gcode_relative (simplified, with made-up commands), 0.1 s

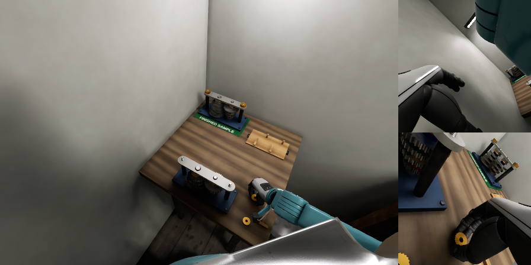R 292 -297 15, 0 0 -100, 99 -14 0, 22, tips 15 28 125, 24 65 126, 6 65 126. L 129 362 487, 49 -23 -84, -73 42 -54, 96, tips 15 12 123, 21 -106 124, 4 -106 125. Base. Head -16 50. Camera 96 -21 709, 62 -18 -76, -27 -96 0

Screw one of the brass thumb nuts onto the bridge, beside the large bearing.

T1 G91 G1 X0.0 Y0.0 Z0.0 A0.0 B0.0 C0.0 S6.4
T1 M100 (thumb) 0.0 -1.7 -0.4
T1 M100 (index) 0.0 -1.5 0.0
T1 M100 (middle) 0.0 2.7 -0.2
